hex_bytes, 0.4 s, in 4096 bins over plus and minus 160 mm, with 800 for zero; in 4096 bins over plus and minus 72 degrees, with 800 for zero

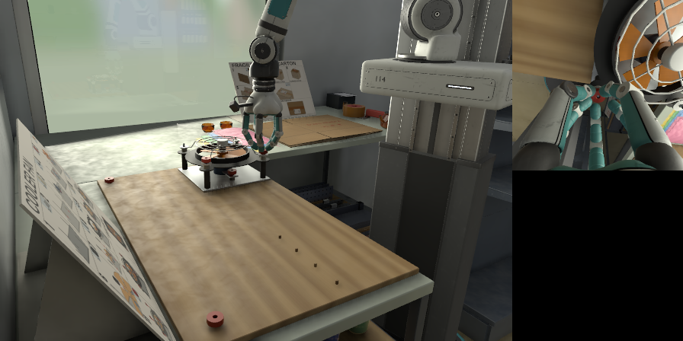R 23 306 1082, 0 100 0, 25 0 97, 28, tips 0 -19 147, 17 -6 146, 12 26 150, -13 12 145, -16 -7 146. Base. Camera 1243, 0 33 94, 100 -1 0

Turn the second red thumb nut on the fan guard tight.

7F98037FA7FA7FF597CF380080080080C7FB8047E373D7CE82182F8087EE81280A800800800
